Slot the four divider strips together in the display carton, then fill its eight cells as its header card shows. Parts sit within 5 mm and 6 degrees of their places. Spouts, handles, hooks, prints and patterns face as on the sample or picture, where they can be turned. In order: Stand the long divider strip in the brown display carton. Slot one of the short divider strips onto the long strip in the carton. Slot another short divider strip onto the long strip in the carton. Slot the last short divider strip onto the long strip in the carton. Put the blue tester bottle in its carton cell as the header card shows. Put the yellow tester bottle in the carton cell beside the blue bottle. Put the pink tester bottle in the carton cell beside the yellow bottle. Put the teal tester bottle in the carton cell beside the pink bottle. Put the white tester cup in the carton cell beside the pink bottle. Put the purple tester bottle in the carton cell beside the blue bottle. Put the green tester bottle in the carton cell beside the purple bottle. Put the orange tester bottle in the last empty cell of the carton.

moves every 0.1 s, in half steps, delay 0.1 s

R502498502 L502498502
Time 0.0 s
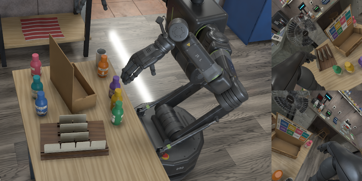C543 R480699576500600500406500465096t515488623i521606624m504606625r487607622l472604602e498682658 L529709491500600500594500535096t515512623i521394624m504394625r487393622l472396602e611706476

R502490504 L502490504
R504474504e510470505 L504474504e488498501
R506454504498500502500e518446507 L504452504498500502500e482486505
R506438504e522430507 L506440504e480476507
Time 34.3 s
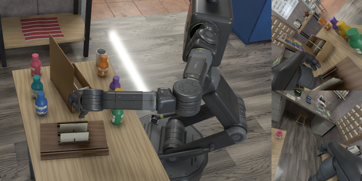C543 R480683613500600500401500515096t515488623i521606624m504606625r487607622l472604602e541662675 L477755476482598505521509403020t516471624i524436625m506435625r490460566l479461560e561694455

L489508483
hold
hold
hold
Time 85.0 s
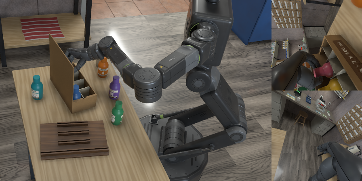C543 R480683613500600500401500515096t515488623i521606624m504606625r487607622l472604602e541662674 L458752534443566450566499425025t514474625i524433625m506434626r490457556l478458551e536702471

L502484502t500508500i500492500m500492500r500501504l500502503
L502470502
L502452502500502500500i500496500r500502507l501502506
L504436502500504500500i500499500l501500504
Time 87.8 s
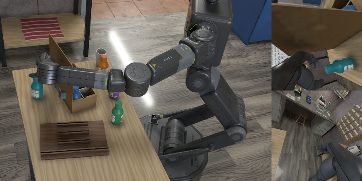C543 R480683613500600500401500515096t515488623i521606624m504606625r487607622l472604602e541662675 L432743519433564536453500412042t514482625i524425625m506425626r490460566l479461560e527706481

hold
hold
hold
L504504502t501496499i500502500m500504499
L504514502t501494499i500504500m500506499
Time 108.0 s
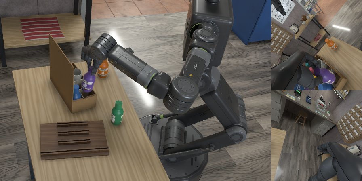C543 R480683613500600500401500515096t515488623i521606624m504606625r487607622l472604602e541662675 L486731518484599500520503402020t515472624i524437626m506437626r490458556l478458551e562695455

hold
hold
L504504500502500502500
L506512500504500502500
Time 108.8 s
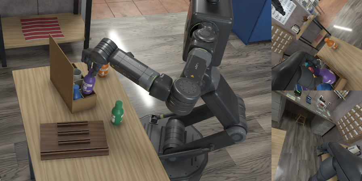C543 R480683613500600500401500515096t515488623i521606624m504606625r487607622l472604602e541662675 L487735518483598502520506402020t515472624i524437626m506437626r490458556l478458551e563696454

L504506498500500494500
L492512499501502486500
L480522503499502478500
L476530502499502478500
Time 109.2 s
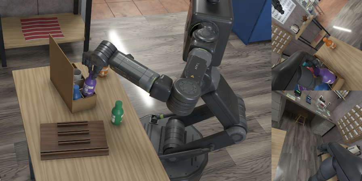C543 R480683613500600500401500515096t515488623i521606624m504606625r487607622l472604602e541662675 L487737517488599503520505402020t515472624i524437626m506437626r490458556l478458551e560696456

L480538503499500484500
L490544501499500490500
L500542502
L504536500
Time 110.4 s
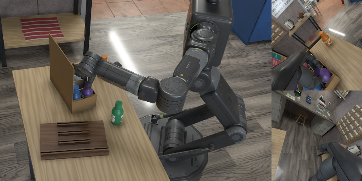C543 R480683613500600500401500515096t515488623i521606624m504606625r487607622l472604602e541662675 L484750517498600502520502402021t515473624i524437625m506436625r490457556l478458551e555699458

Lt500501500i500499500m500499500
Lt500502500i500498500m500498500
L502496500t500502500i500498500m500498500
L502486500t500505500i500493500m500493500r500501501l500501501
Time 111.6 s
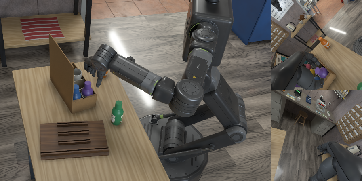C543 R480683613500600500401500515096t515488623i521606624m504606625r487607622l472604602e541662675 L496737508492600499520501402042t515482624i524425625m506424626r490460565l478461559e571696452

L590524444497500510500
L584534447497500510500e615496489
L573534455497500510500
L554524467497500508500
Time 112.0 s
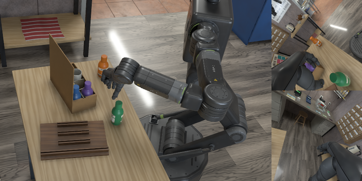C543 R480683613500600500401500515096t515488623i521606624m504606625r487607622l472604602e541662675 L512742497485599498520501402042t515482624i524425625m506424626r490460566l478461560e593694450

L535516480498500504500
L516506493
L504502498
hold
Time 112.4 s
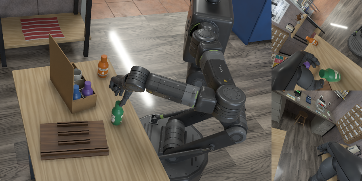C543 R480683613500600500401500515096t515488623i521606624m504606625r487607622l472604602e541662675 L516745495483598497520500402042t515482624i524425625m506424626r490460566l478461560e599694450

hold
hold
hold
L502510502t500497500i500503500m500503500
L502524502t500495500i500505500m500506500
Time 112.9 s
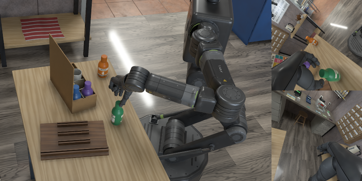C543 R480683613500600500401500515096t515488623i521606624m504606625r487607622l472604602e541662675 L516745494483599497520500402041t515482624i524425625m506425626r490460566l478461560e599694450

L502534502t500495500i500505500
L500532502t500496500i500505500m500506500
L500522502t500496500i500505500m500506500
Lt500496500i500505500m500506500
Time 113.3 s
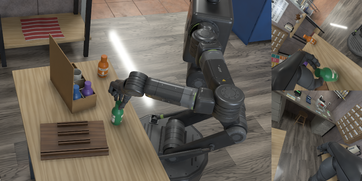C543 R480683613500600500401500515096t515488623i521606624m504606625r487607622l472604602e541662675 L516751495483599497520500402028t515476624i524432625m506433626r490460566l478461560e598694450

Lt500496500i500505500m500506500
Lt500499500i500505500m500506500
Lt500501500i500505500m500501499
Li500506500
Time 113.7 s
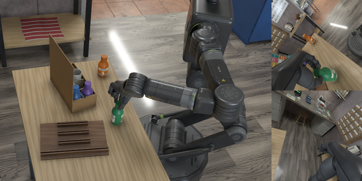C543 R480683613500600500401500515096t515488623i521606624m504606625r487607622l472604602e541662675 L516752495483599497520500402023t515475625i524437626m506437626r490460566l478461560e598694450

Lt500495499i499501500m500503499
Lt501488498i499502499m500507499r500499499l500500498
L500492500t501487497i499502498r500500497l501500497
L500484502t501487497i499505498m500506497
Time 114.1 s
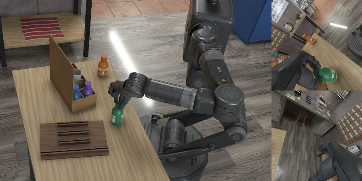C543 R480683613500600500401500515096t515488623i521606624m504606625r487607622l472604602e541662675 L516751494483599497520500402021t515474625i524438626m506438626r490460564l479461558e598694450

L491464509498500500500m500507497r500500497l501499497
L483444519r500500497
L467424540498502502500t500487497i499506498m500508497l500500498
L458416561t500485496i499507498m499509496r500500497l500500498
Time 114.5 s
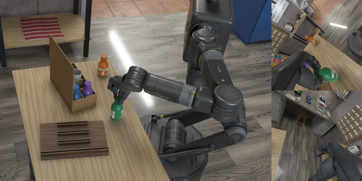C543 R480683613500600500401500515096t515488623i521606624m504606625r487607622l472604602e541662675 L514745496483599496520499402021t516474624i524438625m506438626r490460561l479460555e597694450

L451418581498502500500t500484496m499510496l500500498
L448428591i499507498r500499497l500499498
L446438599l500499498
L441446602
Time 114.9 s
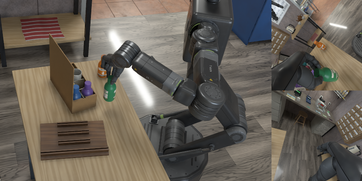C543 R480683613500600500401500515096t515488623i521606624m504606625r487607622l472604602e541662675 L503729513483598495519498402020t516474624i524439625m506438626r490459558l479459552e576695451

L437458602496502502500r499499499l500499499
L430470596492506501500e375490546
L425484583488510501500
L424500561484514501500r500499499
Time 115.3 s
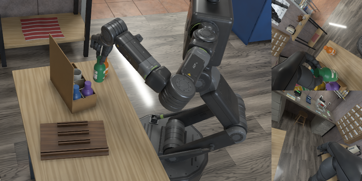C543 R480683613500600500401500515096t515488623i521606624m504606625r487607622l472604602e541662675 L490723531483598491515494401020t516474624i524439625m506438626r490458557l478458551e552693460

L430522534480518501500
L439536510478520503500
L460540497480516503500
L480532495486512503500
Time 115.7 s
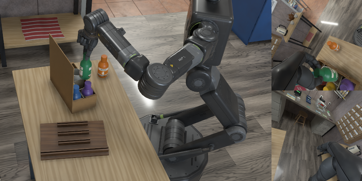C543 R480683613500600500401500515096t515488623i521606624m504606625r487607622l472604602e541662675 L478729535481596481504481402020t516474624i524439625m506438626r490458556l478458551e539694468

L496516498
hold
hold
hold
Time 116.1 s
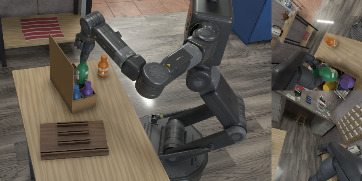C543 R480683613500600500401500515096t515488623i521606624m504606625r487607622l472604602e541662675 L477732534480595478502478402020t516474624i524439625m506438626r490458556l478458551e538695469

hold
L504504504498500502500
L504510504498500504500
L504516502
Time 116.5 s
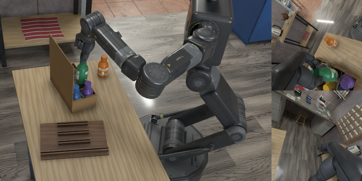C543 R480683613500600500401500515096t515488623i521606624m504606625r487607622l472604602e541662675 L477733534479595478502478403020t516474624i524439625m506438626r490458556l478458551e538695469

L504516502
L505512508
L505506512502500500500e500496500
L504506502510500501500t499484495i499506498m500510495r500499499
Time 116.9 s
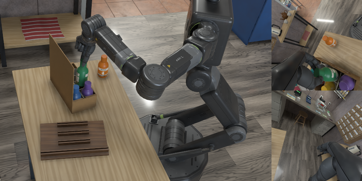C543 R480683613500600500401500515096t515488623i521606624m504606625r487607622l472604602e541662675 L477736535478595478502478403020t516474624i524439625m506438626r490458556l478458551e539696469

L501510486520500499500
L500520470528498496500
L498526466530498496500
L498536472522498497500
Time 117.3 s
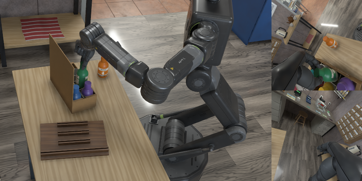C543 R480683613500600500401500515096t515488623i521606624m504606625r487607622l472604602e541662675 L477740531480598493502493400020t515474624i524439625m506439625r490457556l478458551e544698464

L501542484514500499500
L502542496
L502536502
L502526502
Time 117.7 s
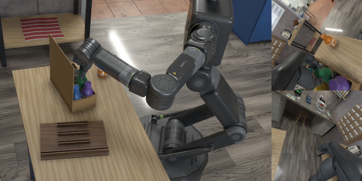C543 R480683613500600500401500515096t515488623i521606624m504606625r487607622l472604602e541662675 L477748529481598499502500400020t515474624i524439625m506439625r490457556l478458551e547701463

L504518500
hold
hold
L502496502
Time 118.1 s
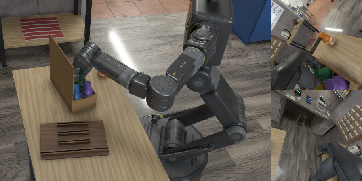C543 R480683613500600500401500515096t515488623i521606624m504606625r487607622l472604602e541662675 L477751529481598499502499400020t515474624i524439625m506439625r490457556l478458551e547702463

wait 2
Lt500492498i500503499m500505498
Lt500501500i500501500m500501500
Li500499500m500499500
Lt500501500i500498500m500498500
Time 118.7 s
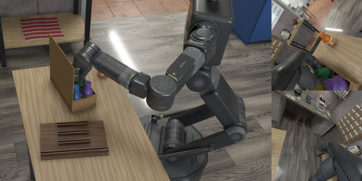C543 R480683613500600500401500515096t515488623i521606624m504606625r487607622l472604602e541662675 L477750529481598499502499400022t515476624i524439625m506438626r490457556l478458551e547702463

Lt500501500i500497500m500497500
L504496500t500502500i500497500m500497500
L504486500t500507500i500490500m500489500r500502504l500501501
L504472502t500507500i500489500m500489500r500501504l501503503
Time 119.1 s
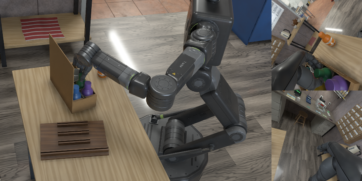C543 R480683613500600500401500515096t515488623i521606624m504606625r487607622l472604602e541662675 L477750529481598499502499400028t515478624i524435625m506434626r490457556l478458551e547702463

L505456508t500505500r500502507l501502505
L509446517500498500500t501500500l500501503
L520440539500496500500t500498500r500500504l500500502
L532442560500492498500r500500502l500500502
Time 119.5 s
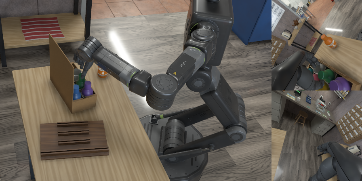C543 R480683613500600500401500515096t515488623i521606624m504606625r487607622l472604602e541662675 L478743531481598499503500400043t515483624i524425625m506424626r490459563l478461556e547700463

L547456585500490498500r500500502e483482509
L552476595500488500500e479484513
L558502602500486500500r500500502l500500502
L556520600502486498500
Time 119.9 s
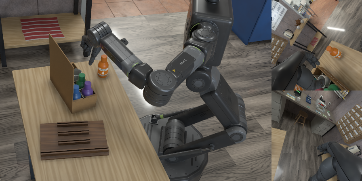C543 R480684613500600500401500515096t515488623i521606624m504606625r487607622l472604602e541662674 L486736546482598497510499400042t515482624i524425625m506424626r490459565l478461558e543697465

L554534590502488498500
L549538577502488498500l501500501
L537532554
L526524536500494500500
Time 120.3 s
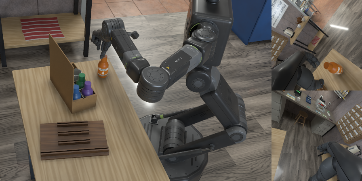C543 R480683613500600500401500515096t515488623i521606624m504606625r487607622l472604602e541662674 L496742562483598497518500402042t515481624i524425625m506424626r490459566l479461559e537699470

L513512517
hold
hold
hold
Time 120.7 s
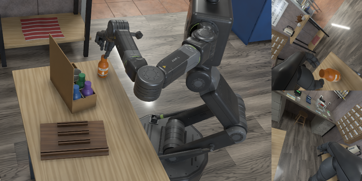C543 R480683613500600500401500515096t515488623i521606624m504606625r487607622l472604602e541662674 L498745565483598496520500402042t515481624i524425625m506424626r490459566l479461560e536700471

L502510500t500495500i500504500m500506499
L502524500
L502534500t500495500i500504500
L502532502t500496500i500504500m500504500
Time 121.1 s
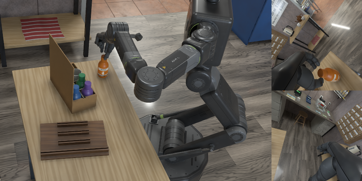C543 R480683613500600500401500515096t515488623i521606624m504606625r487607622l472604602e541662674 L498749565483598496520500402033t515477624i524429625m506430625r490459566l479461560e537702471

L502520502t500496500i500504500m500504500
Lt500496500i500504500m500504500
L502500502500500500500t500495500i500504500m500504500
Lt501500500i500504500m500504500
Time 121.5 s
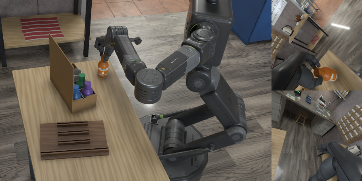C543 R480683613500600500401500515096t515488623i521606624m504606625r487607622l472604602e541662674 L498752565483598496520500402025t515474625i524433625m506434625r490459566l479461560e537703471

L502498502t500501500i500504500m500501500
Li500505500m500499500
Li500505500
Lt500494499i499501500m500502500
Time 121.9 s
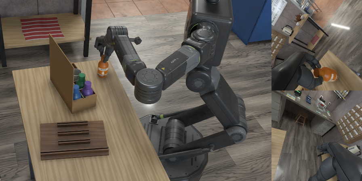C543 R480683613500600500401500515096t515488623i521606624m504606625r487607622l472604602e541662674 L498752565483598496520500402024t515475625i524437626m506434625r490459566l479461560e537703471

L502492500t501489498i499502499m500505499r500500497l500500498
L502486500t502484496i499504498m500507498
L498470500t502488497m500505498r500500497l501500497e498484502
L490454499i499507498m500506498r500500497e496478502
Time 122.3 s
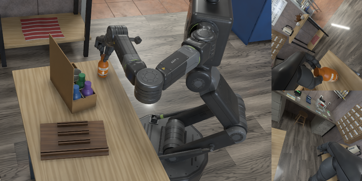C543 R480683613500600500401500515096t515488623i521606624m504606625r487607622l472604602e541662674 L498751565483599496520500402021t515472624i524436626m506436625r490459564l479461558e537703471

L468438494t501489497i498508498m500507498r500500497l501499497e492472505
L446428491r500500497
L425426485t501486497r500500497l500500498
L415432485498500500500t501484496i499508498m499507497l500500498
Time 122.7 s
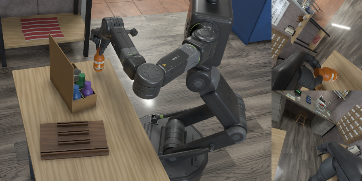C543 R480683613500600500401500515096t515488623i521606624m504606625r487607622l472604602e541662674 L488738563483598496520500402021t515473624i523437625m507437625r490459560l479460554e534697473

L407444482494500502500t501483495i499509497r500499497l500500498
L405456480492500505500m499508497l500499498
L415476475485500509500
L432494474483500511500r499499498l500499499
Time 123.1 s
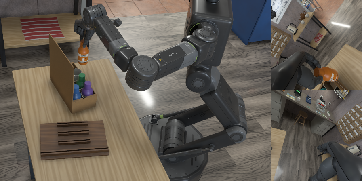C543 R480683613500600500401500515096t515488623i521606624m504606625r487607622l472604602e541662674 L470730559481598492520495402020t515472624i524437625m506437625r490459557l479460552e528694479

L457506479483500509500
L479508489486500507500
L494504496
Le498492504
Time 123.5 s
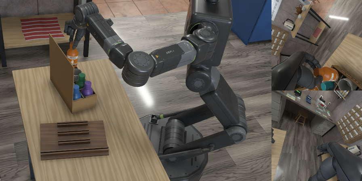C543 R480683613500600500401500515096t515488623i521606624m504606625r487607622l472604602e541662674 L464731555477596483520488403020t515472624i524437625m506437625r490458556l478459551e526694481

L502498500498500502500
hold
L504498502
hold
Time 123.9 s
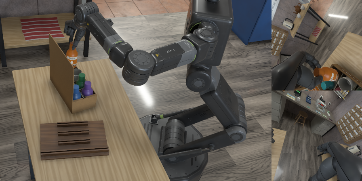C543 R480683613500600500401500515096t515488623i521606624m504606625r487607622l472604602e541662674 L464731555476595482520487403020t515472624i524437625m506437625r490458556l478459551e526693482

L504500502500500502500
L504508500502502504500t500484496r500499499l500499499
L506516500
L504518500
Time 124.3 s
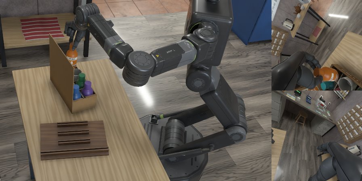C543 R480683613500600500401500515096t515488623i521606624m504606625r487607622l472604602e541662674 L464733555474595483519488403020t515472625i524437625m506437625r490457556l478458551e527694481

L504514506
L505508512
L503504512504500498500
L500508500508498497500
